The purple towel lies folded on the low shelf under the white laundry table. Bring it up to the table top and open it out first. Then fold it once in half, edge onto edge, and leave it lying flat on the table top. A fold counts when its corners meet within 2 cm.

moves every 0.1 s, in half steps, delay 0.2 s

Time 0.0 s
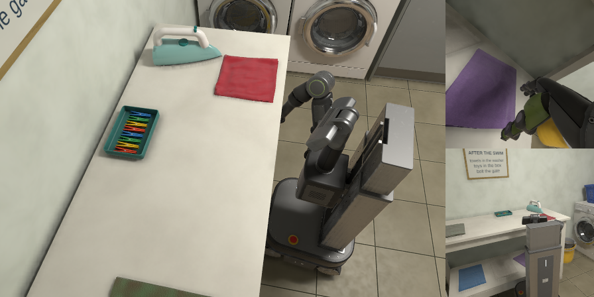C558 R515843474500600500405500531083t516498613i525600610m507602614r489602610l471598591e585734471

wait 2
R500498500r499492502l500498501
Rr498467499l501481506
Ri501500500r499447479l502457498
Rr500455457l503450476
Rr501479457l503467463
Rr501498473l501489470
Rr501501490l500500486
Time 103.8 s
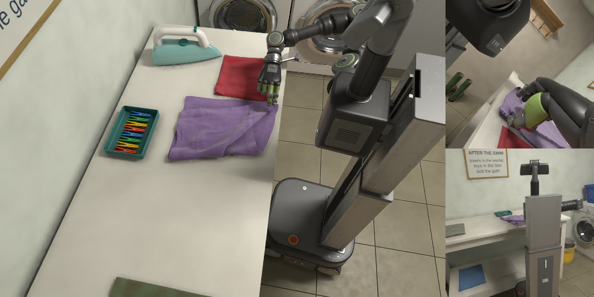C558 R535724447492587451485451414044t516520614i525580614m506581614r488546563l474544558e613683498

R452424507536502495500
R429432494532504497500
R408440488530504500500e376522514
R398446485527504501500e367504500
R396450484526506502500
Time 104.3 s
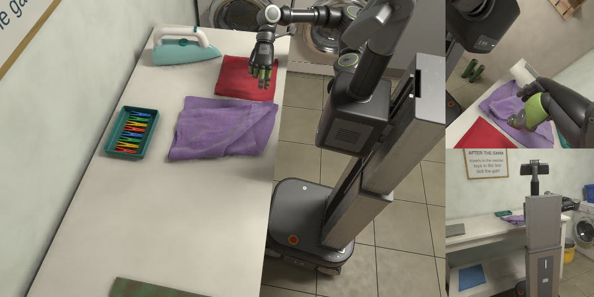C558 R525707452495597478483477404044t516520614i525580614m506581614r488546563l474544558e601688501

R396452484526506502500
R398454485525504504500
R398454485525504504500
R399454484526504505500
R401454485526504505500e408446423
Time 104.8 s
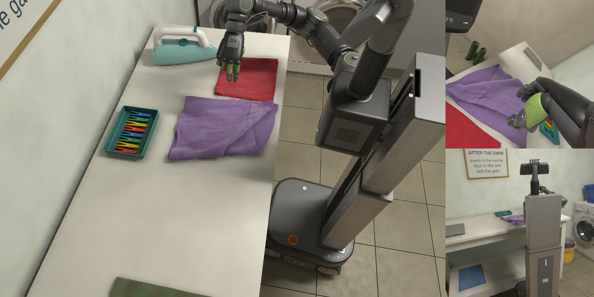C558 R499694450493600501479500402044t516520614i525580614m506581614r488546563l474544558e567684496

R408458486525504504500
R427468490519504502500
R449476494513502502500
R475488496508502503500
hold
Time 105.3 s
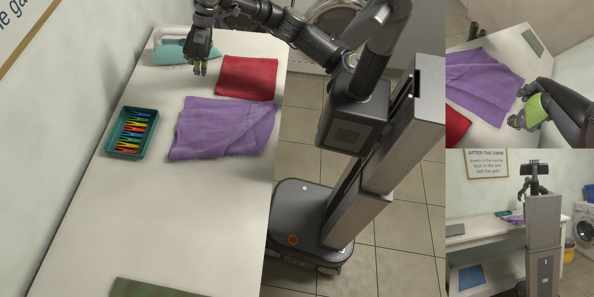C558 R473682447493597522475520405044t516520614i525580614m506581614r488546563l474544558e544669473

R500500500
hold
hold
R496516495497498500500
R492536491493496502500
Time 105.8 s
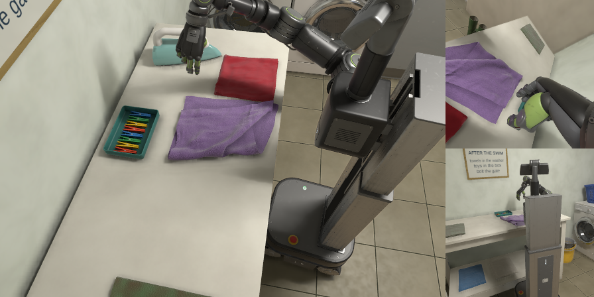C558 R471682447492597525474522406044t516520614i525580614m506581614r488546563l474544558e544668472

R483560490489494504500
R478576486488494506500e495550516
R476586485486494505500e499558514
R475590483485494506500e499558512
R476588485485494506500
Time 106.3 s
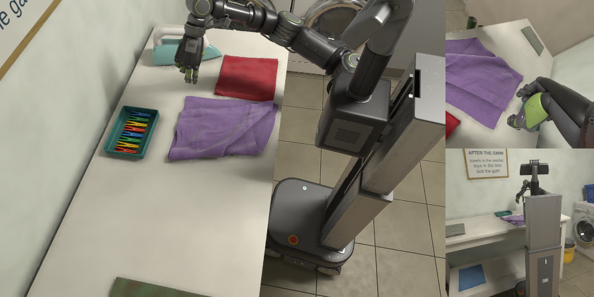C558 R467695444488598517477514404044t516520614i525580614m506581614r488546563l474544558e543678476

R478580483486494505500
R482562487489494504500
R488544489492496504500
R495522494496498502500
R500506497
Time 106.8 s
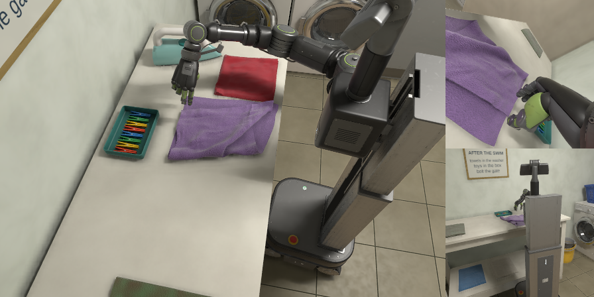C558 R461716441483599504482501402044t516520614i525580614m506581614r488546563l474544558e543688476

hold
hold
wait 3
R502496497
hold
hold
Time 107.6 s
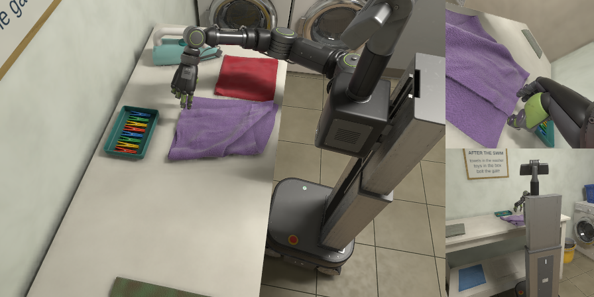C558 R461718440483599503483500401044t516520614i525580614m506581614r488546563l474544558e543689476

hold
R496512492498500499500
R489526484496500495500
R484536481495500494500
R486536482496500495500
R490534487
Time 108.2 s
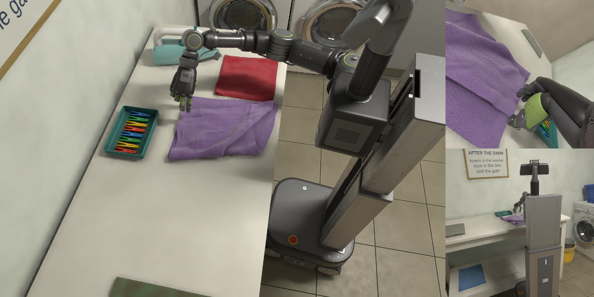C558 R459722438486599501483498402044t516520614i525580614m506581614r488546563l474544558e540690473

R496530492498500499500
R498526496
R500522497
R501514498
hold
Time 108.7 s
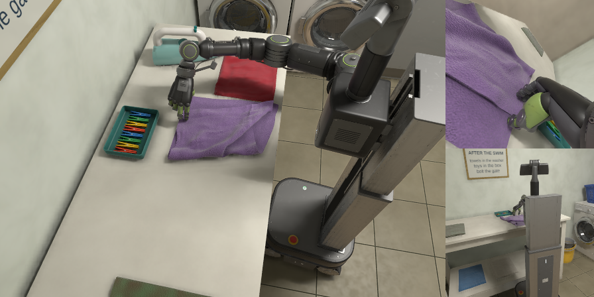C558 R457730437488599499483497402044t516520614i525580614m506581614r488546563l474544558e539692470

hold
R501502498m501499500
R501506498
Ri501500500
hold
hold
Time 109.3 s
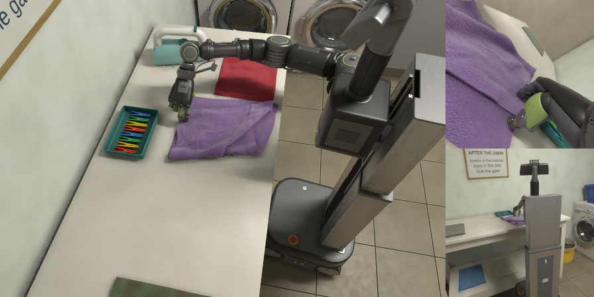C558 R457731436487599499483497402044t516520614i525580614m507580614r488546563l474544558e539693470

Rt501501499
R501504496t501506500i500495500m500495500e498508496
hold
R500504493t500505500m500495500
R500504493t500505500m500495500
R500504493t500505500m500495500
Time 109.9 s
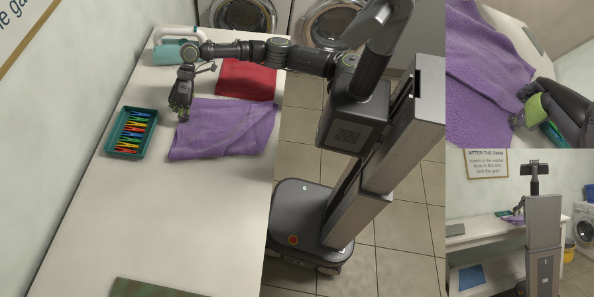C558 R457731436487599499483497402036t516524614i526577614m507576614r488546563l474544558e539694470

R500504493t500505500i500498500m500495500
R500504493t500506500i500498500m500494500
R499504492t500506500i500498500m500494500
R499504492t500506500i500498500m500494500
R499504492t500507500i500498500m500494500
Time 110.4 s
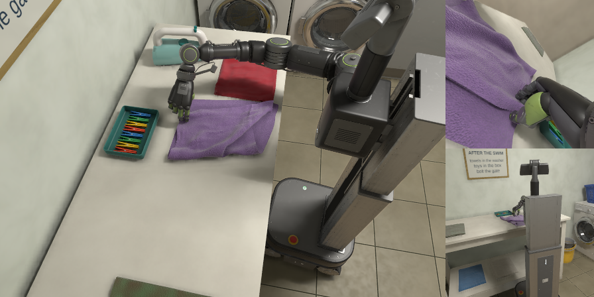C558 R457731434487599499483497402025t516530614i525572614m507569615r488546563l474544558e539694469

Rt500507500i500497500m500494500
R498504493t500508499i501496499m500493499
R499504492t500509499i501496499m500493499
R499504492t501508499i500497500m500493500
Rt501508499i500501501m500494500
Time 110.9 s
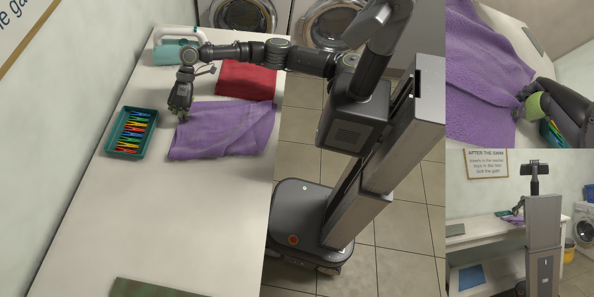C558 R456731433487599499483497402011t516537614i526567613m507561615r488546563l474544558e538693468

Rt500502499i500500501m500493499
R500506497i500497500m499498499
Ri500495499m499498499
Ri500498500
Ri500497500
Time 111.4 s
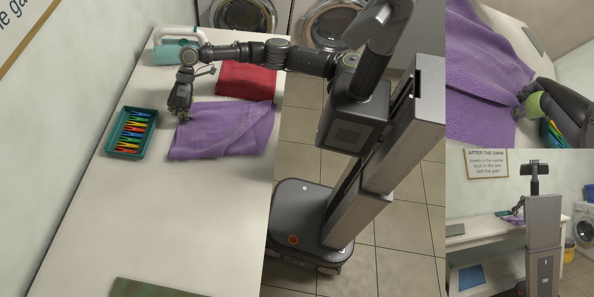C558 R456731432487599499483497402009t516536614i526565613m507558615r488546563l474544558e538693468

hold
R500504500i500496499
R501496508497500500500
R504488518492500501500
R505482524486500502500i500499500
R505476524485500504500i500499500
R506476522486500502500i500498500
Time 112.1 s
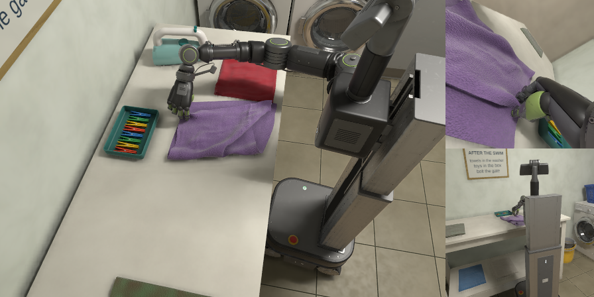C558 R457730434487599496483494402008t516536614i526562613m507558615r488546563l474544558e539694469

R507480518489500502500i500496499
R503486510i500496499
R502494501497500500500i500496499
Ri500497499
Ri500496499
